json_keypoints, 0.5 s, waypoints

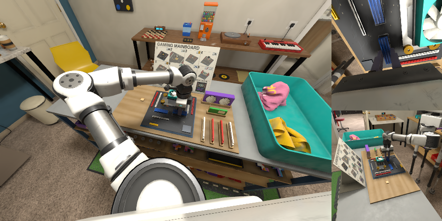R 620 -132 891, -1 1 -100, 94 -35 -1, 21. Base. Camera 246 -9 1369, 63 -7 -77, -11 -99 0
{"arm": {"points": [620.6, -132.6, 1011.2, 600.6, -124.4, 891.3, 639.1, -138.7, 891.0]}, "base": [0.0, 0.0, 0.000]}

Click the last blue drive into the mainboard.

{"arm": {"points": [620.5, -131.6, 997.2, 610.4, -128.0, 877.2, 629.2, -135.1, 877.1]}, "base": [0.2, 0.1, 0.000]}
